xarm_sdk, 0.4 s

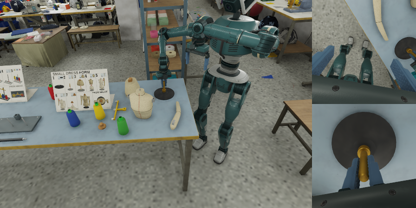R 338 -340 87, 0 0 -100, -88 48 0, 16. L 416 -12 402, 0 0 -100, 0 -100 0, 110. Base. Camera 1244 503 906, -53 -56 -63, -69 72 -5
right.set_servo_cartesian([338.2, -339.9, 87.0, -180.0, 0.1, -118.7])
right.set_gripper_position(121)
left.set_servo_cartesian([416.0, -12.3, 401.9, 180.0, 0.0, 0.0])
left.set_gripper_position(850)
base.move(0.0, 0.0, 0.0)

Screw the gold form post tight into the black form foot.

right.set_servo_cartesian([339.4, -339.8, 86.0, -180.0, 0.1, -120.3])
right.set_gripper_position(259)
left.set_servo_cartesian([416.4, -12.5, 402.0, 180.0, 0.0, 0.0])
base.move(-0.1, 0.0, 0.0)
